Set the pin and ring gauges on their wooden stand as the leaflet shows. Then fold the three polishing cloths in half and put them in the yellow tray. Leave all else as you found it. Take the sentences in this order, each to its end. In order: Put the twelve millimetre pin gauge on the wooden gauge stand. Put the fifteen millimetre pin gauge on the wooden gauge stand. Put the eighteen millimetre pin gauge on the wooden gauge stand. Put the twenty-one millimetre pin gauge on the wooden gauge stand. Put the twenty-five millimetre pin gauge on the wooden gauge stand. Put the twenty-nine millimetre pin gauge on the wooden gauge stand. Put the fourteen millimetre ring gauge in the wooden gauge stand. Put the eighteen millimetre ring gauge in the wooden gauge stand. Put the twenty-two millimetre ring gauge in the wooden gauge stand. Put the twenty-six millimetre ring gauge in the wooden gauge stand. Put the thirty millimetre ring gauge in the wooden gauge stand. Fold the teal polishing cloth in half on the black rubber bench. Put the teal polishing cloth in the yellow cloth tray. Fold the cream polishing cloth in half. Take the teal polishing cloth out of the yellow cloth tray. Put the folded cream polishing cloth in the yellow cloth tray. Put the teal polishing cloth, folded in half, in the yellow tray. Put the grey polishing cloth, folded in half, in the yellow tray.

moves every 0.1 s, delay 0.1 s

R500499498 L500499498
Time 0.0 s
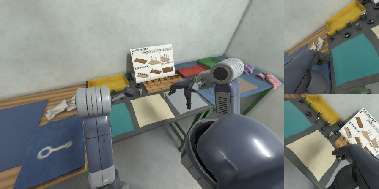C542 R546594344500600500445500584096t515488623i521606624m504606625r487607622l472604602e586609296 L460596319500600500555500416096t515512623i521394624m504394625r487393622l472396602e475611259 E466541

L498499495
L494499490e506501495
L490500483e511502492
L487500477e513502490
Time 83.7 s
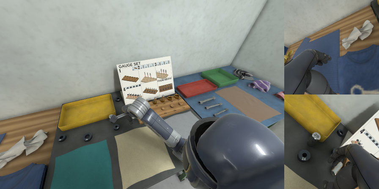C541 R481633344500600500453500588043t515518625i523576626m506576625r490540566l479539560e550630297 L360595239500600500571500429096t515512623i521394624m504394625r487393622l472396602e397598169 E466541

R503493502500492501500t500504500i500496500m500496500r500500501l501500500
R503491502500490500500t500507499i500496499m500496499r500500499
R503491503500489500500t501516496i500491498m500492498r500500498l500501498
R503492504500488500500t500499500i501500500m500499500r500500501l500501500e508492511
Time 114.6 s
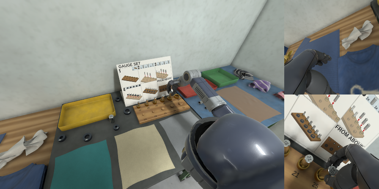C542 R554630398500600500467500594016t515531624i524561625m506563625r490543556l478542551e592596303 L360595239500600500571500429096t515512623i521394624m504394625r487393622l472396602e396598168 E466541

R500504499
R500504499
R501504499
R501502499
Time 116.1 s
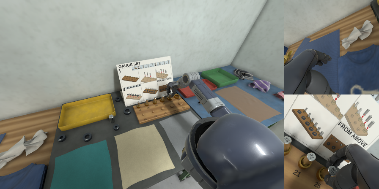C542 R554633398500600500467500594016t515531624i524561625m506563625r490543556l478542551e592597303 L360595239500600500571500429096t515512623i521394624m504394625r487393622l472396602e396598168 E466541

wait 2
R501500499t503526490i498487495m500486494
Rt501512496i499494498m500494497
Rt500499500i500501500m499500500
Rt500498500i499502500m499502500
Rt500497500i500503500m500503500
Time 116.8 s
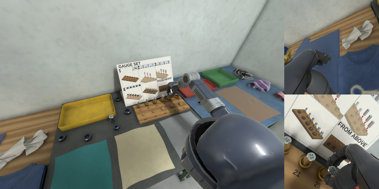C541 R554633398500600500467500594018t515530624i524562625m506564625r490543556l478542551e592597303 L360595239500600500571500429096t515512623i521394624m504394625r487393622l472396602e396598168 E466541

Rt500497500i500504500m500504500
Rt500491500i500510500m500509500r500499502l500499501
Rt500489500i500512500m500511500r500498506l500499503
Rr500499504l500499504
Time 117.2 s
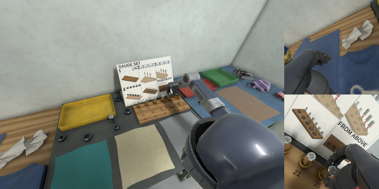C542 R554633398500600500467500594028t514525624i524568625m506569626r490543556l478542551e592598303 L360595239500600500571500429096t515512623i521394624m504394625r487393622l472396602e396598168 E466541

Rm501504500r500498504l501497504
Rt501498500r500499505l501499505
Rl501499504
hold
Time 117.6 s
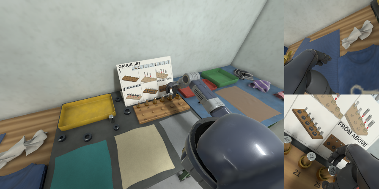C542 R554633398500600500467500594045t514517624i524577625m506577625r490540562l479539556e592598303 L360595239500600500571500429096t515512623i521394624m504394625r487393622l472396602e396598168 E466541

R500495499r500500502
R500489499l500500501
R500480499
R500473499
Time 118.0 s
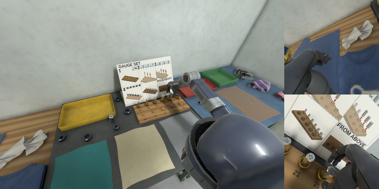C542 R554631398500600500467500594046t515516624i524577625m507577625r490540566l479539559e592597303 L360595239500600500571500429096t515512623i521394624m504394625r487393622l472396602e396598168 E466541

R500478499
R500490499
hold
hold
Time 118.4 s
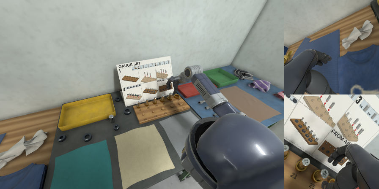C541 R554623398500600500467500594046t515516624i524577625m507577625r490540566l479539560e593593305 L360595239500600500571500429096t515512623i521394624m504394625r487393622l472396602e396598169 E466541

hold
R497496495t500501500i499499500m500499500
R492493491
R487490487e503497498
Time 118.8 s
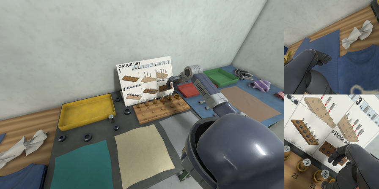C542 R553622397500600500467500594045t515517624i524577625m507577625r490540566l479539560e593593305 L360595239500600500571500429096t515512623i521394624m504394625r487393622l472396602e396598168 E466541

R483487484500500501500e503496498
R480487482500499501500e502496500
R476490482499497500500
R473494483499495500500
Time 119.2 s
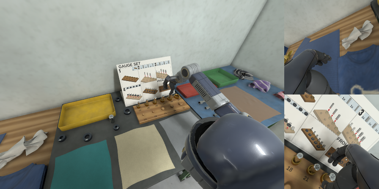C541 R545617391500600501466499594044t515517624i523576625m506576625r490540566l479539560e594592304 L360595239500600500571500429096t515512623i521394624m504394625r487393622l472396602e396598169 E466541

R471497485500493500500
R471499486500492500500
R470499486500492500500
R469500486500492501500e494499508
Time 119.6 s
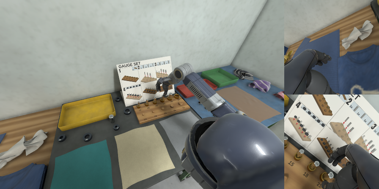C542 R532616385500600500456500590044t515517624i523576625m506576625r490540566l479539560e592593306 L360595239500600500571500429096t515512623i521394624m504394625r487393622l472396602e396598168 E466541

R470500486500492501500
R470499486500492500500
R470500486500492500500
R470500487500492500500
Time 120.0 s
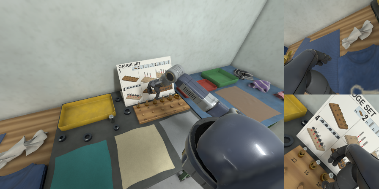C541 R518616379500600500445500584044t515517624i523576625m506576625r490540566l479539560e590593310 L360595239500600500571500429096t515512623i521394624m504394625r487393622l472396602e396598168 E466541

R470500487500493500500e489498513
R470500486500493500500e490497513
R470499486500492501500e488498513
R470499486500492501500e486498513
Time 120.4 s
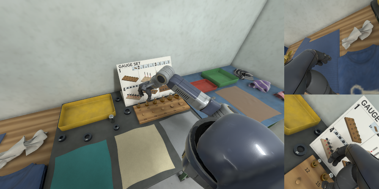C542 R504616374500600500436500577044t515517624i523576625m506576625r490540566l479539560e585592315 L360595239500600500571500429096t515512623i521394624m504394625r487393622l472396602e396598168 E466541

R470500486500492500500
R470500486500492500500
R470500487500492500500
R470500487500492501500
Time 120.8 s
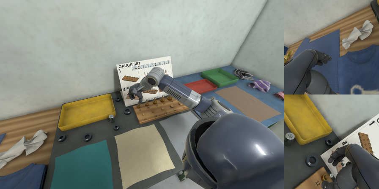C541 R491617368500600500427500568044t515517624i523576625m506576625r490540566l479539560e579592321 L360595239500600500571500429096t515512623i521394624m504394625r487393622l472396602e396598168 E466541

R470500486500493501500e483496513
R471499486500493500500
R471499486500492500500
R470500486500492501500
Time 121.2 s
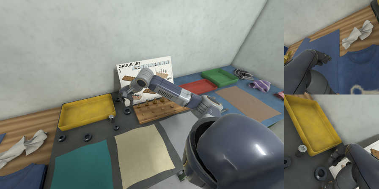C542 R477617363500600500420500560044t515517624i523576625m506576625r490540566l479539560e571590327 L360595239500600500571500429096t515512623i521394624m504394625r487393622l472396602e397598168 E466541

R470500487500492501500
R470500487500492500500
R471500487500492500500e477493511
R473502487500493500500
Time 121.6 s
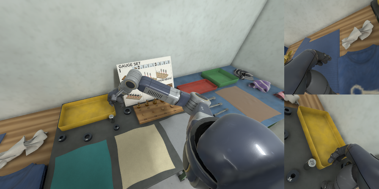C542 R463617357500600499413500549044t515517624i523576625m506576625r490540566l479539560e561590332 L360595239500600500571500429096t515512623i521394624m504394625r487393622l472396602e397598168 E466541

R477506489500494500500
R485514492500496501500
R494520496
R499519499
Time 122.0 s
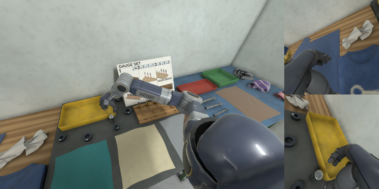C541 R455622353500600499409500542044t515517624i523576625m506576625r490540566l479539560e554590335 L360595239500600500571500429096t515512623i521394624m504394625r487393622l472396602e397598168 E466541

R501515500
R501508499
R501502499
hold
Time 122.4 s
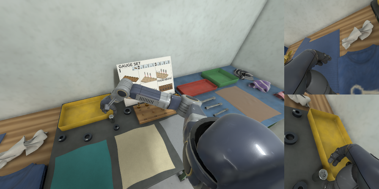C542 R454627353500600499409500543044t515517624i523576625m506576625r490540566l479539560e554594333 L360595239500600500571500429096t515512623i521394624m504394625r487393622l472396602e397598168 E466541

hold
hold
hold
R502500501
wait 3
R501501499t500503500i500499500m500498500
R501504499t500512499i500495500m500494499r500501498l500500498
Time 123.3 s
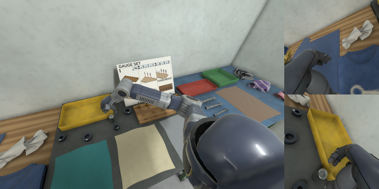C542 R454627354500600499409500543044t515517624i523576625m506576625r490540566l479539560e554594333 L360595239500600500571500429096t515512623i521394624m504394625r487393622l472396602e397598168 E466541

R501506499t500504500i500498500m500498499r500501500l501500500
R502508500t501512498i500493499m500494498r500500498l500501498
R501510499t500495501i500501500m500502501r500500501l500500501
R501510499501500500500e501502499
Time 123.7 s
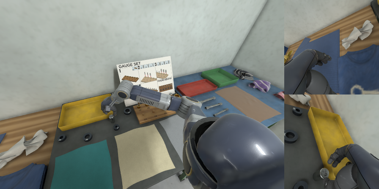C542 R454630354500600499409500542032t515525624i523572625m506572624r490541565l479539559e554596332 L360595239500600500571500429096t515512623i521394624m504394625r487393622l472396602e397598168 E466541

R501510499m500504501
R501510500
R501509500
R501509499
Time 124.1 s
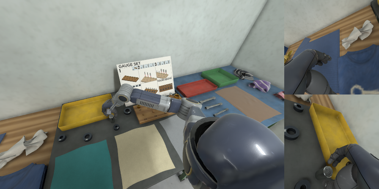C541 R454635354500600500409500542039t515520625i523574625m507574625r490541566l478539560e555597331 L360595239500600500571500429096t515512623i521394624m504394625r487393622l472396602e397598168 E466541

R501507499
R501505499
hold
hold
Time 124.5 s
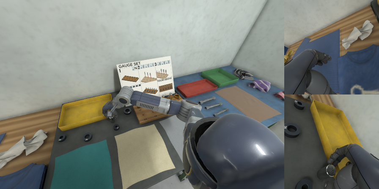C542 R454638353500600500409500542039t515520625i523574625m507574625r490541566l478539560e555599330 L360595239500600500571500429096t515512623i521394624m504394625r487393622l472396602e397598168 E466541

hold
Rt500507500i500496500m500495500
hold
Rt500507500i500495500m500495500
Rt500505500i500495500m500495500
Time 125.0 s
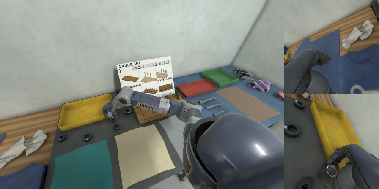C542 R454638353500600500409500542031t515524625i523571625m507570625r490541566l478539560e555599330 L360595239500600500571500429096t515512623i521394624m504394625r487393622l472396602e397598168 E466541

Rt500505500i500496500m500495500
Rt500500499i500498500m500495500
Rt501512496i500495498m500495498r500500499l501500499
Rt502526490i499489496m499490495r500500497l501500497
Rt503528490i499488496m499489495
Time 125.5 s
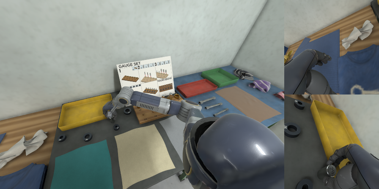C542 R454638353500600500409500542024t515528624i524567625m507566626r490541566l479539559e555599330 L360595239500600500571500429096t515512623i521394624m504394625r487393622l472396602e397598168 E466541

Rt502524492i498489497m499490496r500500497l501500497
Rr500500497l501500497
Rt502524492i498488497m500489496
Rt503525491m500489495r500500497l500500498
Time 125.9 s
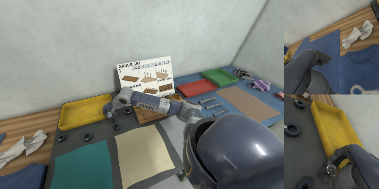C541 R454638353500600500409500542021t515530624i524567625m506566625r490540562l479539556e555599330 L360595239500600500571500429096t515512623i521394624m504394625r487393622l472396602e397598168 E466541

Ri498487496m500488495r500500497l500500498
Rt503526490
Ri498486496r500501498l500501498
Rt503527490m500487495
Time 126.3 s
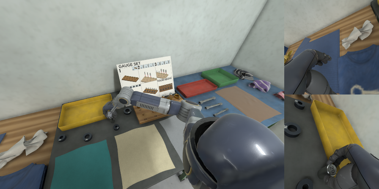C542 R454638353500600500409500542021t515530624i524567625m506566625r491540558l479539553e555599330 L360595239500600500571500429096t515512623i521394624m504394625r487393622l472396602e397598168 E466541

Rt503527489r499501498
Rt503528488i498485495m500487494r499501499l500501499
R501496500t503529488m500486494
R501490500t503529488i497484495r500501499l500501500
R501481499t503531487i497483494m499485493r500501499l500501500
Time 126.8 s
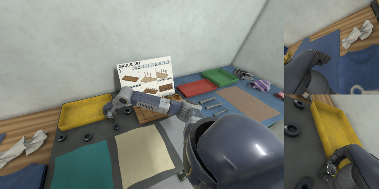C542 R455637353500600500409500543021t515531624i524566625m507566625r490542557l478541551e555599330 L360595239500600500571500429096t515512623i521394624m504394625r487393622l472396602e397598168 E466541

R501474499r500501499
R501469499e497482509
R501466499
R502466500
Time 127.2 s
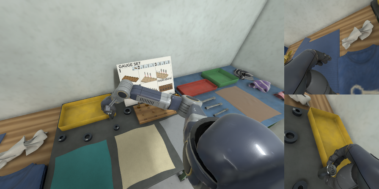C542 R455626353500600500409500542021t515530624i524566625m506566625r490543556l478542551e554594332 L360595239500600500571500429096t515512623i521394624m504394625r487393622l472396602e397599168 E466541

R503468500
R508473503
R515481506500503500500
R522489509500505500500e515494498
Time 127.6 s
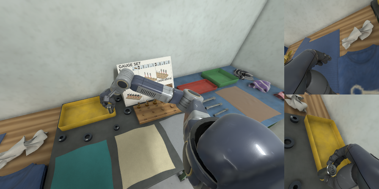C542 R457614354500600500410500543021t515530624i524566625m506566625r490543556l478542551e554588335 L360595239500600500571500429096t515512623i521394624m504394625r487393622l472396602e397599168 E466541

R528495512500506500500e520497495
R531498513500507500500e522501492
R532499513500507500500e521502491
R531499513500507500500
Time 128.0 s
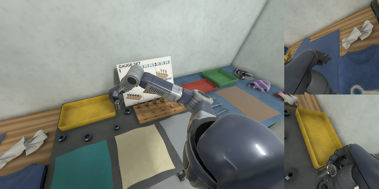C542 R469612359500600500414500552021t515530624i524566625m506566625r490543556l478542551e563587332 L360595239500600500571500429096t515512623i521394624m504394625r487393622l472396602e397599168 E466541

R531499513500507500500
R531498513500507500500
R531498514500507500500
R531499514500507500500e518500489
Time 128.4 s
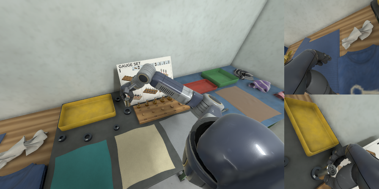C542 R482612365500600500421499561021t515530624i524566625m506566625r490543556l478542551e572589327 L360595239500600500571500429096t515512623i521394624m504394625r487393622l472396602e397598168 E466541

R531499513500507499500e516499490
R531498513500507499500e515499490
R531498513500506500500e514501489
R531499513500506500500e514501488
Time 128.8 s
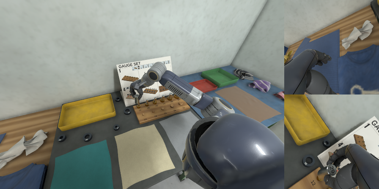C542 R496612371500600500427500569021t515530624i524566625m506566625r490543556l478542551e579589322 L360595239500600500571500429096t515512623i521394624m504394625r487393622l472396602e397598168 E466541

R530499513500507500500e513501489
R530498513500507500500e512500490
R531498513500507500500e511500490
R531498513500507500500e510500490
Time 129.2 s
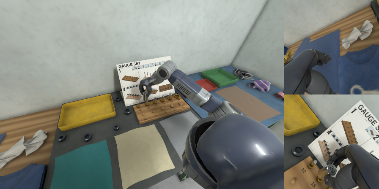C542 R509612377500600500435500576021t515530624i524566625m506566625r490543556l478542551e585590317 L360595239500600500571500429096t515512623i521394624m504394625r487393622l472396602e396598168 E466541

R530499512500507500500e509500490
R530499513500507499500e508499492
R531498513501507499500e508499492
R531498513501507500500e508499492
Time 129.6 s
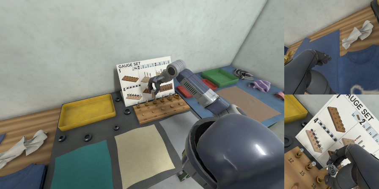C542 R522613383500600500443500582021t515530624i524566625m506566625r490543556l478542551e589590312 L360595239500600500571500429096t515512623i521394624m504394625r487393622l472396602e396598168 E466541

R530498513500507500500e506498494
R531498513500507500500e505498495
R530499513500507500500e505498495
R530499512500507500500e505497495
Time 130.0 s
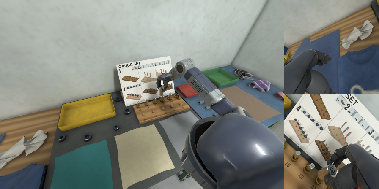C542 R536612389500600500452500588021t515530624i524566625m506566625r490543556l478542551e592590309 L360595239500600500571500429096t515512623i521394624m504394625r487393622l472396602e396598168 E466541

R530498512500506500500e504497496
R531498513501507500500e504497497
R531498513501507500500e503496499
R530498513500507499500e502495500
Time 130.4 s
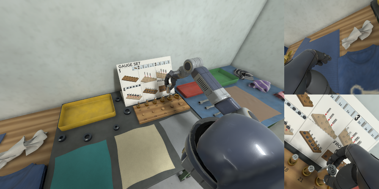C542 R550612395500600500462500592021t515530624i524566625m506566625r490543556l478542551e594589307 L360595239500600500571500429096t515512623i521394624m504394625r487393622l472396602e396598168 E466541

R530498513500507499500e501495501
R529499512500507500500e501496501
R528500511501507500500e502496500
R524505510501505500500
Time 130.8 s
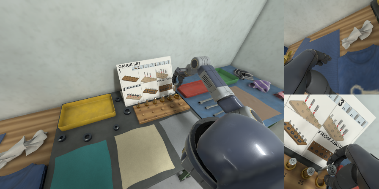C542 R563613401500600499472501596021t515530624i524566625m506566625r490543556l478542551e595587307 L360595239500600500571500429096t515512623i521394624m504394625r487393622l472396602e396598168 E466541

R518512507500503500500
R510519503500502500500
R503524500
R500523499
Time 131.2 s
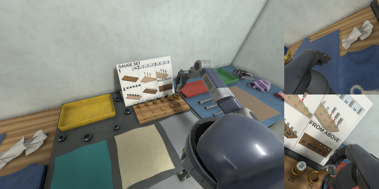C542 R569620403500600499476501597021t515530624i524566625m506566625r490543556l478542551e594589306 L360595239500600500571500429096t515512623i521394624m504394625r487393622l472396602e396598168 E466541

R500518499
R500510499
R500503498
hold
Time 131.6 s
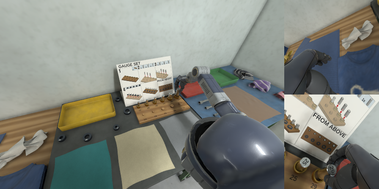C542 R569627404500600500476500597021t515530624i524566625m506566625r490543556l478542551e593593305 L360595239500600500571500429096t515512623i521394624m504394625r487393622l472396602e396598168 E466541

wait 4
R499498498
hold
hold
Rt502531487i497482494
hold
hold
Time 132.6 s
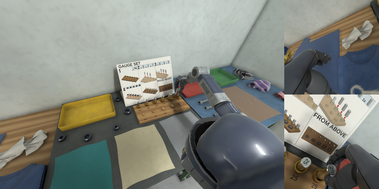C542 R569627403500600500476500597021t515530624i523566625m506566625r490543556l478542551e593594305 L360595239500600500571500429096t515512623i521394624m504394625r487393622l472396602e396598168 E466541

R501499499
R501501498501500501500
R501502498501500502500
R501502498501500502500
R501501498
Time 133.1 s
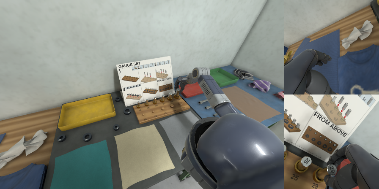C542 R569628403499600500476499597021t515530624i523566625m506566625r490543556l478542551e593595304 L360595239500600500571500429096t515512623i521394624m504394625r487393622l472396602e396598168 E466541

Re502498499
hold
R500498499
hold
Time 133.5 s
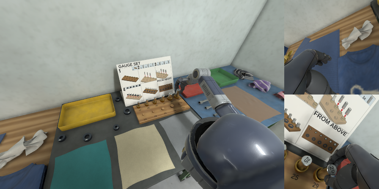C542 R569629403498600501476499597021t515530624i523566625m506566625r490543556l478542551e593595303 L360595239500600500571500429096t515512623i521394624m504394625r487393622l472396602e396598168 E466541

hold
R500499499
R500500499
R500501499
R500502499
R500504499
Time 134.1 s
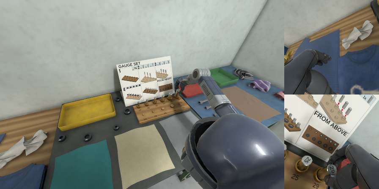C542 R569629403498600501476499597021t515530624i523566625m506565625r490543556l478542551e593595303 L360595239500600500571500429096t515512623i521394624m504394625r487393622l472396602e396598168 E466541

R500505499
R500503499
R501502499
R501502499
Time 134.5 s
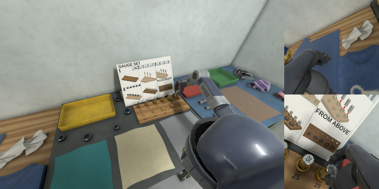C542 R569632403498600501476499597021t515530624i523566625m506565625r490543556l478542551e592596303 L360595239500600500571500429096t515512623i521394624m504394625r487393622l472396602e396598168 E466541

R500501499
R500501499
hold
R500501499
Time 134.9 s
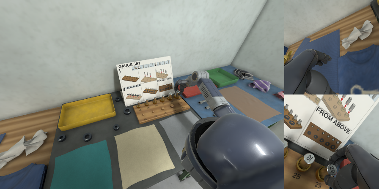C542 R569633403498600501476499597021t515530624i523566625m506565624r490543556l478542551e592597303 L360595239500600500571500429096t515512623i521394624m504394625r487393622l472396602e396598168 E466541

hold
R500499499
hold
hold
R501499499
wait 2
Rt503526490i498484495m500487495
Rt501511497i499493498m500495498
Rt500499500i500501500m500501500
Rt500498500i500502500m500502500
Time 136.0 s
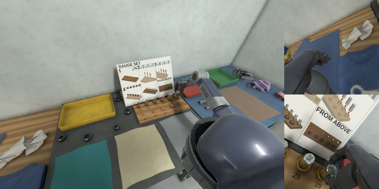C542 R569633403498600501476499597021t515530624i523566625m506566625r490543556l478542551e592597303 L360595239500600500571500429096t515512623i521394624m504394625r487393622l472396602e396598168 E466541

R500500499t500497500i500503500m500503500
Rt500497500i500503500m500504500
Rt500488500i500510500m500510500r500500503l500499503
Rt500487500i500511500m500511500r500499504
